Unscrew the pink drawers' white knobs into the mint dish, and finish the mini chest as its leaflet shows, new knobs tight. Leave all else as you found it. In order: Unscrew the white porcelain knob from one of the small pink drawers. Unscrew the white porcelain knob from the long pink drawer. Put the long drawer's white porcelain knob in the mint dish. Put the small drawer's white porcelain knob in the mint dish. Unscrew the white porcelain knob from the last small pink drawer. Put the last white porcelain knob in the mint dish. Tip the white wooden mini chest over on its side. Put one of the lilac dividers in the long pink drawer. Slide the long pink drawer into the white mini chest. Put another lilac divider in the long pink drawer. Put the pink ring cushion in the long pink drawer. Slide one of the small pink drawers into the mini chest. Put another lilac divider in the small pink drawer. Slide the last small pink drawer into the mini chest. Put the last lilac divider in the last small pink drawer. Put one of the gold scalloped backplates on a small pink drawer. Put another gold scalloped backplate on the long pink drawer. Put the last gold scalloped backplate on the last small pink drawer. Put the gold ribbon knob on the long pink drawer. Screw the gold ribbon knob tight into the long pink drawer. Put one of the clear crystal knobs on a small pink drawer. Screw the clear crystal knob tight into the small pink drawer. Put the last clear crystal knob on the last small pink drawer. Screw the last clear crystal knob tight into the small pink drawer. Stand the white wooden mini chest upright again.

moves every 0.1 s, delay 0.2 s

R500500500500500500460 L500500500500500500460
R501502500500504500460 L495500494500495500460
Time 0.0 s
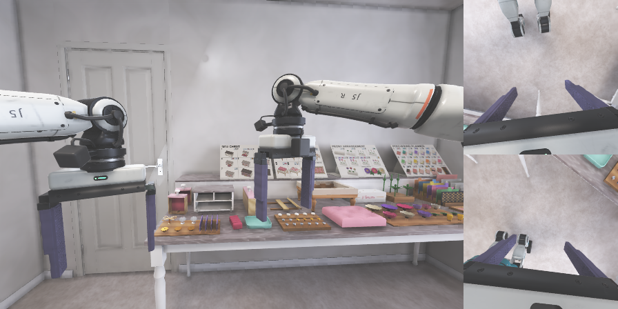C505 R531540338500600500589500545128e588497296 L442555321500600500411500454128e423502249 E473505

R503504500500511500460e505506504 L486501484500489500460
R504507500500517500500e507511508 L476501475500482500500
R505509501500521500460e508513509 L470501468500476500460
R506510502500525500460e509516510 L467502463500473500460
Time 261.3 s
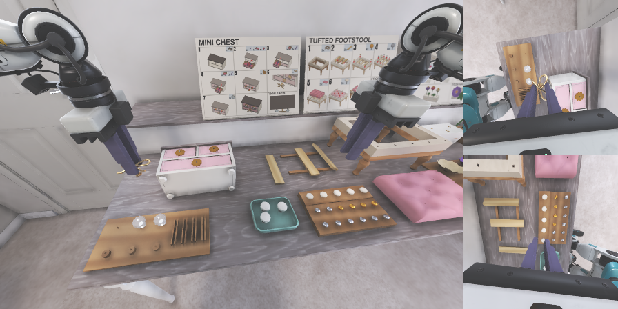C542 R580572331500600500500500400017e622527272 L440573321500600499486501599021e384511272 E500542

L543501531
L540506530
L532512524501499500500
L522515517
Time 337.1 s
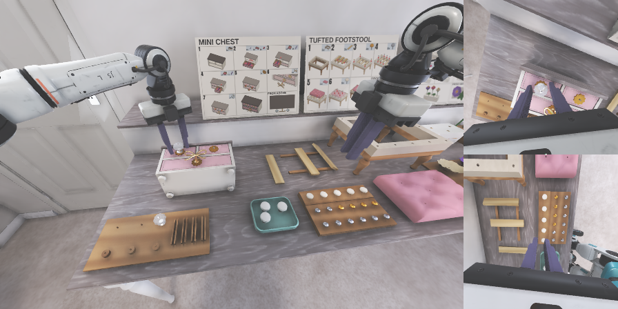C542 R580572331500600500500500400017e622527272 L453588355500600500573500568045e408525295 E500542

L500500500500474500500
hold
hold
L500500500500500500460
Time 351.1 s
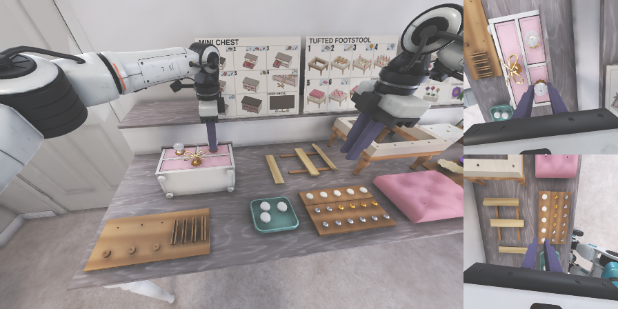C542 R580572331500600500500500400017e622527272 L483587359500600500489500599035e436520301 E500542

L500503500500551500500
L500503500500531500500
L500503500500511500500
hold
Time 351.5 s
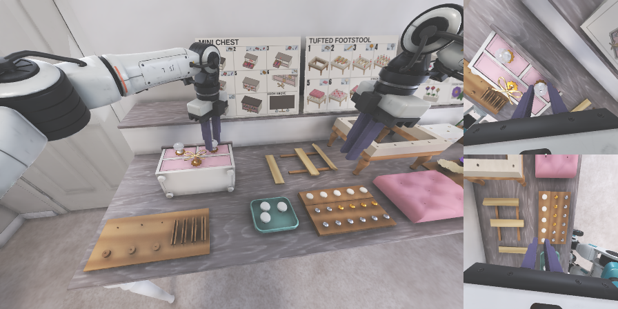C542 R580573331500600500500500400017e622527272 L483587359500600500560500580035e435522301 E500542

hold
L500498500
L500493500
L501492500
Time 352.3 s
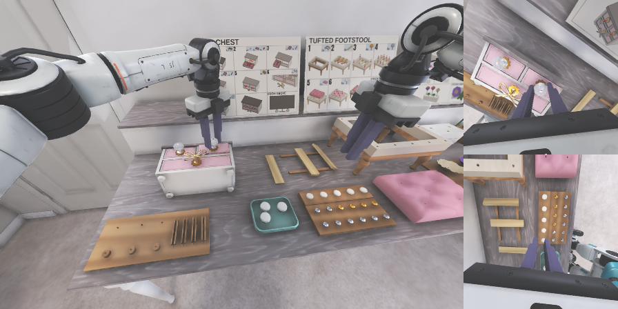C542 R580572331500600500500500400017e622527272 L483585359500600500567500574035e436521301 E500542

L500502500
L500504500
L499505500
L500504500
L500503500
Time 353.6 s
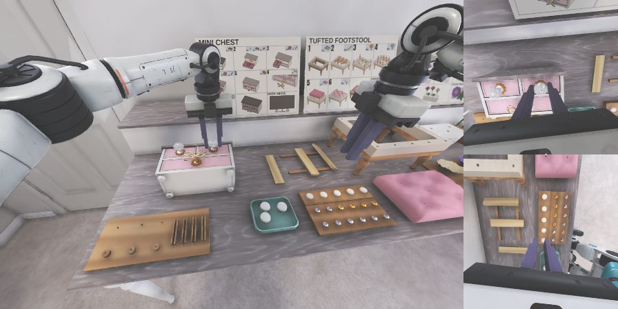C542 R580573331500600500500500400017e622527272 L483587359499600500600501509035e435523301 E500542

L501504500500554499500
L500504500500554499500
L500504500499554500500
L501504500499554500500
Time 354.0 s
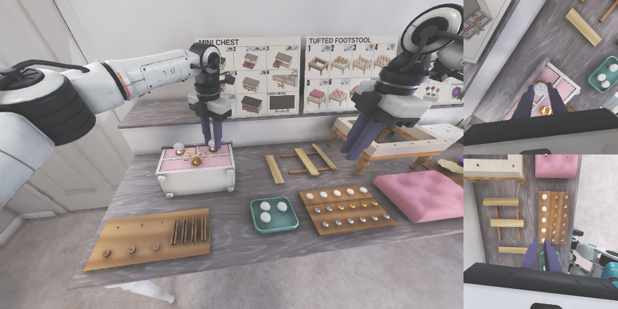C542 R580572331500600500500500400017e622527273 L483587359499600500574501433035e435524302 E500542

L501504499499553500500
L501504499499553500500
L500504499499554500500
L500504499499554500500
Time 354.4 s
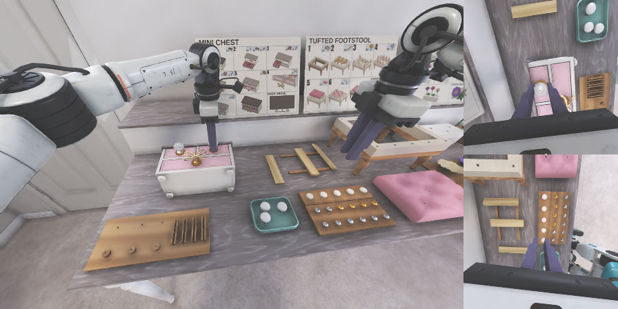C542 R580572331500600500500500400017e622527273 L483587359500600501502501400035e435525302 E500542

L500504499499554500500
L500504499499554500500
L501504499499554500500
L500504499499554501500
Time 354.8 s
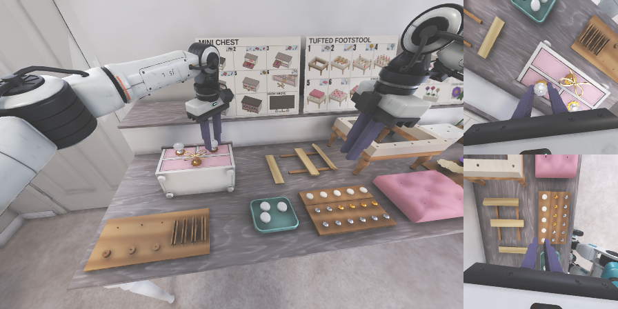C542 R580572331500600500500500400017e622527272 L483587359500600501428501431035e434526302 E500542

L500504499499554501500
L500504499499554500500
L500504499500550501500
L500504499500531501500
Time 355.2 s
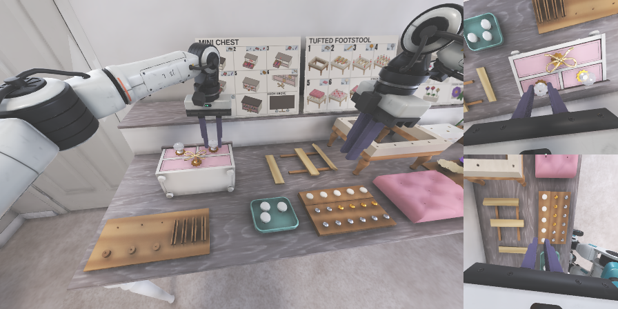C542 R580572331500600500500500400017e622527272 L483587359500600500400500506035e435527302 E500542

L500504500
hold
hold
L500500500500500500500
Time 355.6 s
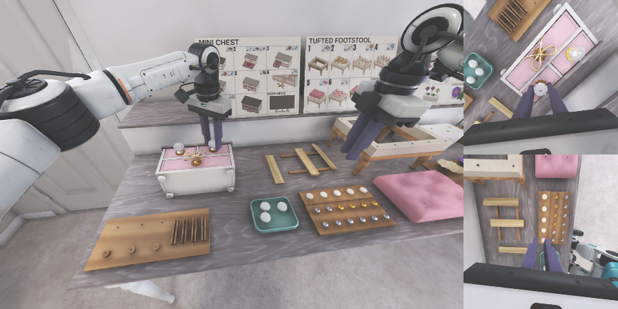C542 R580572331500600500500500400017e622527272 L483587359500600500414500551035e435528302 E500542

hold
hold
hold
L500500500500500500510
hold
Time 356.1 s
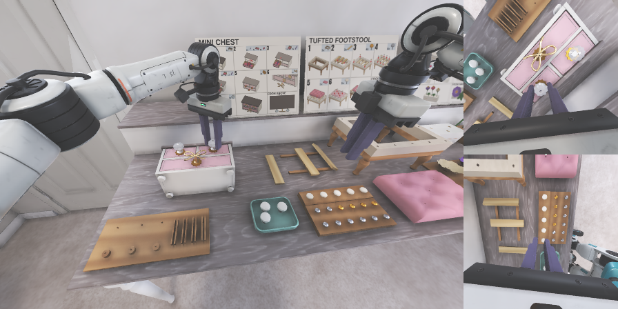C542 R580572331500600500500500400017e622527272 L483587359500600500414500551035e435528302 E500542

hold
hold
hold
hold
L500501500500499500500
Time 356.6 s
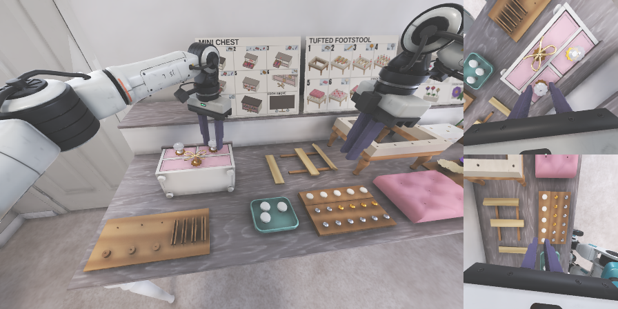C542 R580572331500600500500500400017e622527272 L483587359500600500414500551045e435528302 E500542

L500502500500482501500
L500503500500460501500
L500502499500449500500
L500501499500446500500
L500500500500445500500
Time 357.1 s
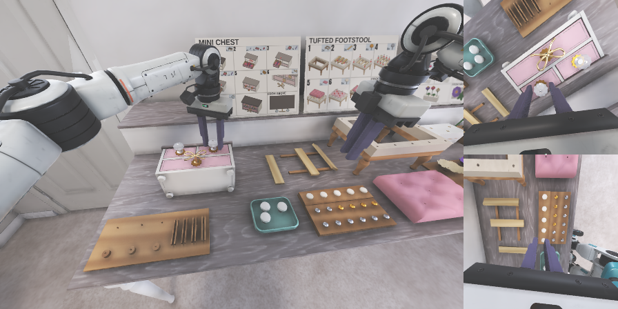C542 R580572331500600500500500400017e622527272 L483588359500600500403500523045e435528302 E500542

L500500500500446500500
L500500500500446500500
L500500500500446500500
L500500500500446500500
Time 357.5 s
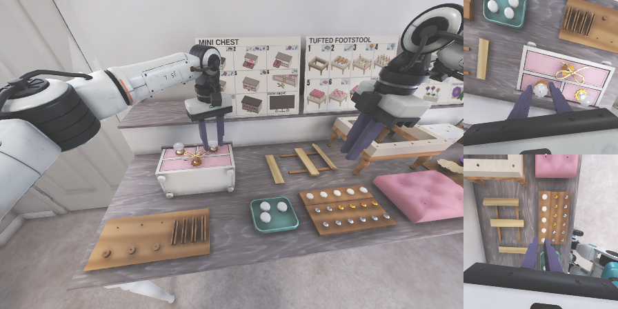C542 R580572331500600500500500400017e622527272 L483588359499600500418499443045e435527302 E500542

L500500501500446500500
L500500501501446500500
L500500500501446500500
L500500500500446500500
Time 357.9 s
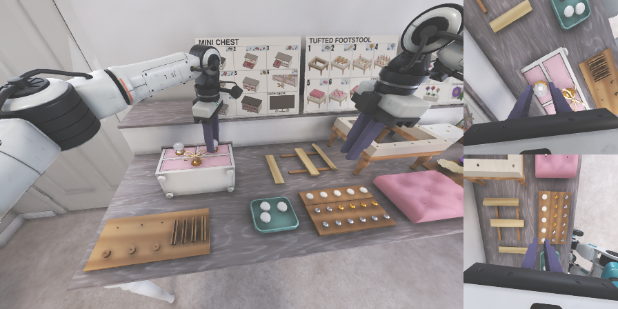C542 R580572331500600500500500400017e622527272 L483588359500600499487499401045e435527302 E500542

L500500500500446500500
L501500500500446500500
L500500500500446500500
L500500500500446500500
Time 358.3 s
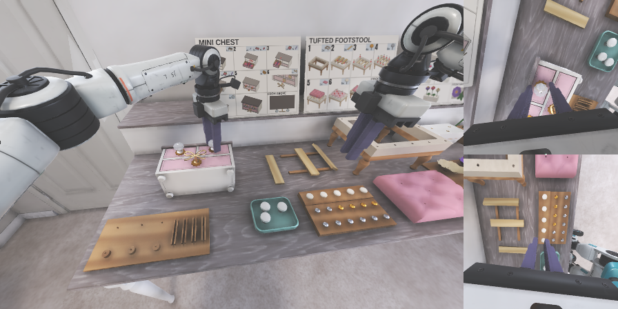C542 R580572331500600500500500400017e622527272 L483588359500600500565500424045e435527302 E500542

L500500500500446500500
L500500500500446500500
L500500500500446500500e500494499
L500500500500446501500
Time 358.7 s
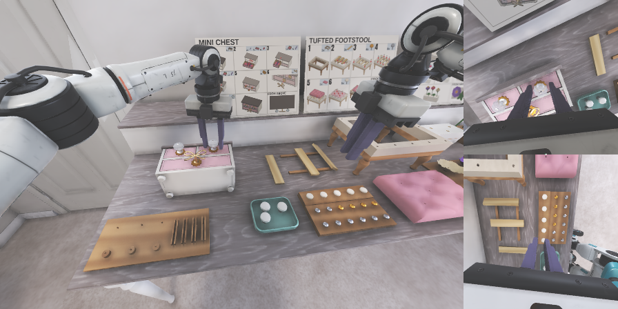C542 R580572331500600500500500400017e622527272 L483588359500600500600500498045e435526302 E500542

L500500500500446501500
L500500500500445500500
L500500499500447500500
L500500499500465500500
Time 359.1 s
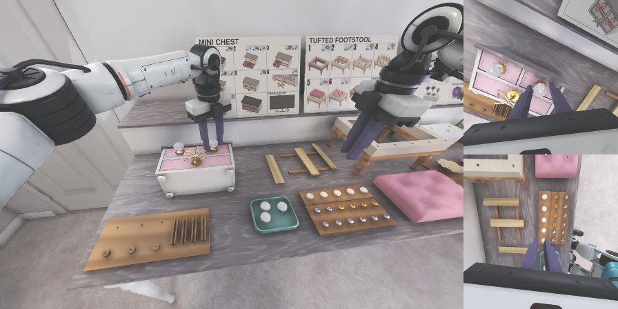C542 R580572331500600500500500400017e622527272 L483588359500600500569501573045e436524301 E500542

L500500500500487500500
hold
L500500500500500500460
L500500500500500500460
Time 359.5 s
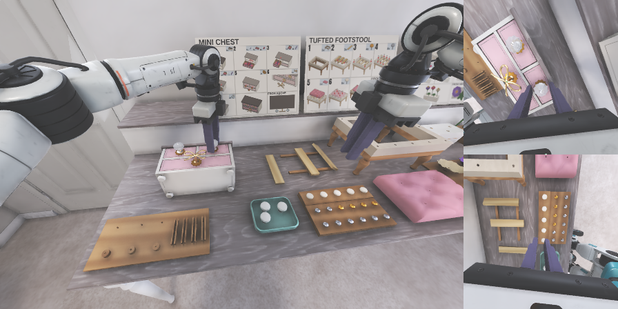C542 R580572331500600500500500400017e622527272 L483588359500600500522500597045e435523301 E500542

L499500500500500500460
hold
L500500500
L500500500500500500490
L500500500500502500490
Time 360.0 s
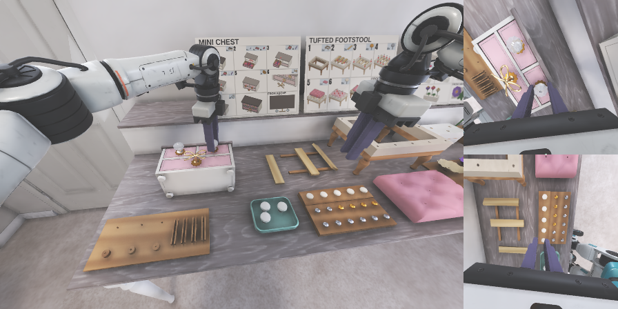C542 R580572331500600500500500400017e622527272 L483588359500600500522500598035e435523301 E500542

L500500500500519500490
L500500500500541500500
L500500500500552500500
L500500500500554500500
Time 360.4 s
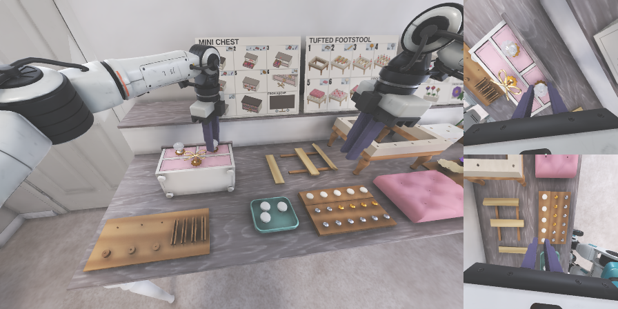C542 R580572331500600500500500400017e622527272 L483588359500600499543500590035e435524301 E500542

L500500500500554500500
L500500500500554499500
L500500500500554499500
L501500500500554499500
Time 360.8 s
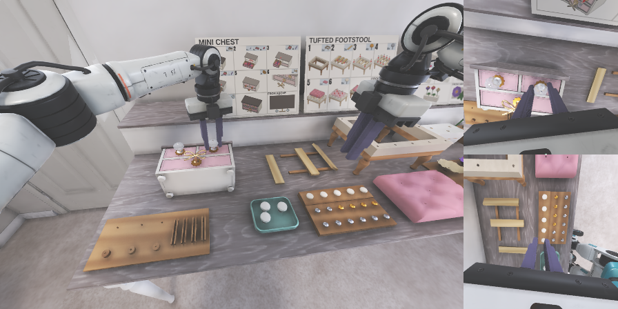C542 R580572331500600500500500400017e622527272 L483588359499600499596501529035e435525302 E500542

L501500500500554500500
L501500500500554500500
L500500500500554499500
L499500500499554499500
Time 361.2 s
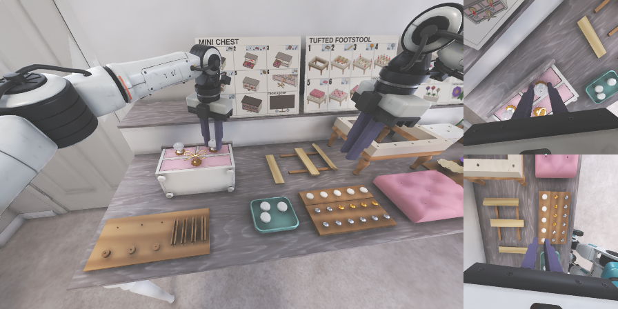C542 R580572331500600500500500400017e622527272 L483588359499600500586501449035e435526302 E500542

L500500500499554500500
L500500500500554500500
L500500500500554500500
L500500500499554500500
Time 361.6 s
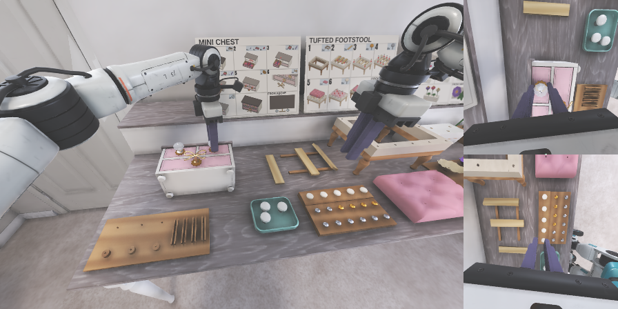C542 R580572331500600500500500400017e622527272 L483588359499600500520500402035e435527302 E500542

L500500500499554500500
L500500500500554500500
L500500500500554500500
L500500500500554500500
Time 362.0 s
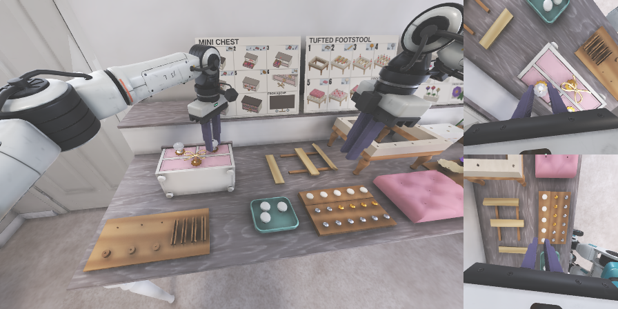C542 R580572331500600500500500400017e622527272 L483588359500600500440500420035e435527302 E500542

L500500500500554500500
L500500500500555500500
L500500500500554500500
L500500500500552500500
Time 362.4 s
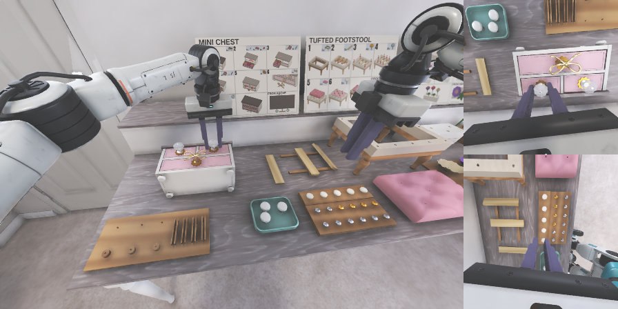C542 R580572331500600500500500400017e622527272 L483588359500600500400500491035e435528302 E500542

L500500500500536501500
L500500500500514501500
hold
hold
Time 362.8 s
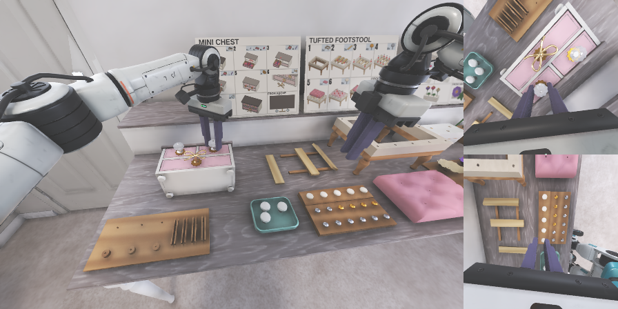C542 R580572331500600500500500400017e622527272 L483588359500600499414500551035e435529302 E500542

L499500500500500500510
hold
hold
hold
L501500500500491500500
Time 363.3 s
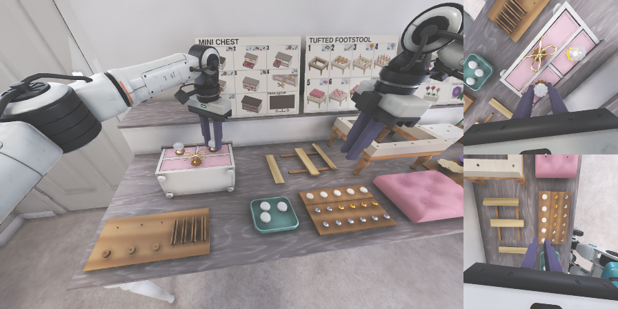C542 R580572331500600500500500400017e622527272 L483588359500600499414501552036e435529302 E500542

L500500500500470500500
L500500500500452501500
L500499500500446501500
L501500500500446500500
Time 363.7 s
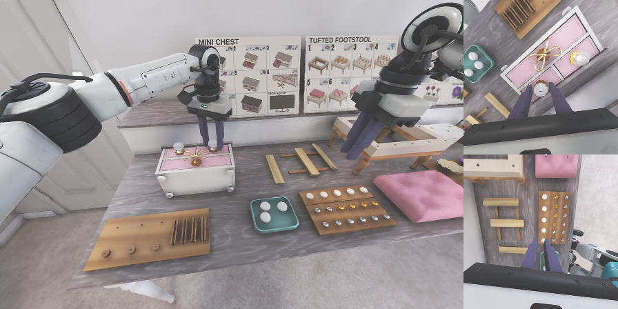C542 R580572331500600500500500400017e622527272 L483588359500600500405500532045e435529302 E500542

L500500500500446500500
L499500500500446500500
L500500500500446500500e499495499
L500500500500446500500
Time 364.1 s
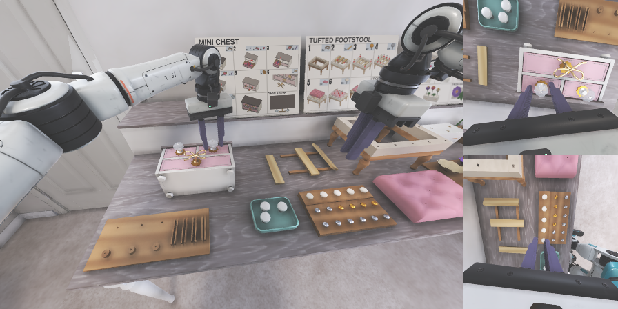C542 R580572331500600500500500400017e622527272 L483588359500600499412499452045e435528302 E500542

L500500500500446500500
L500500500500446500500
L500500500500446500500
L500500500501446500500
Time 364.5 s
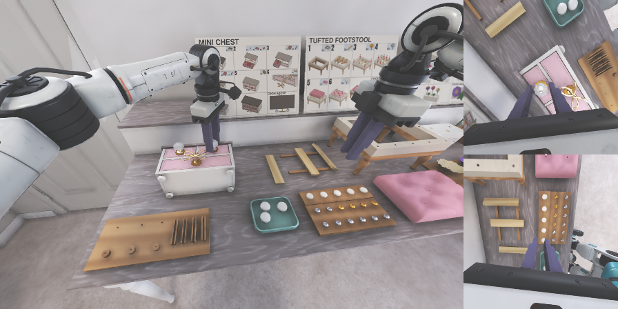C542 R580572331500600500500500400017e622527272 L483588359500600499477499403045e435527302 E500542

L500500500501446500500
L500500500500446500500
L500500500499446500500
L500500500500446500500
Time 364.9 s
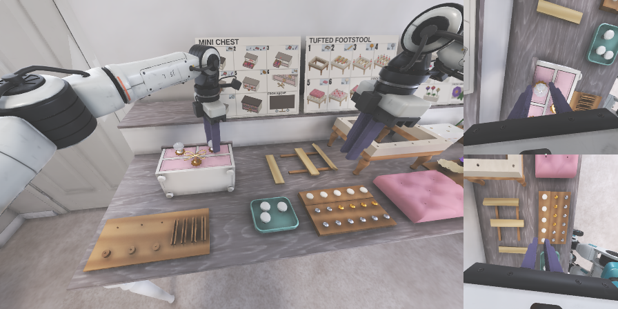C542 R580572331500600500500500400017e622527272 L483588359500600500557500418045e434526302 E500542

L500500500500446500500
L500500500500446500500
L500500500500446500500
L500500500500446500500
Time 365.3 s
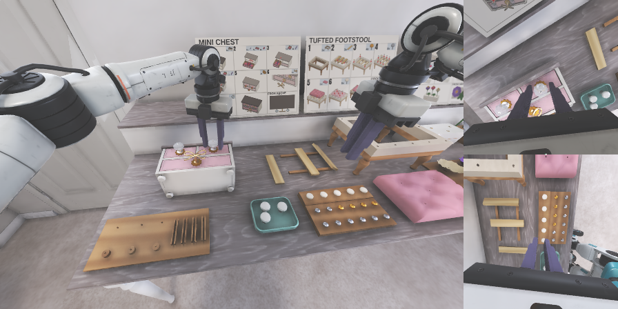C542 R580572331500600500500500400017e622527272 L483588359500600500599500487045e435526302 E500542

L500500500500446501500
L500500500500446501500
L501500500500446500500
L500500500500454500500
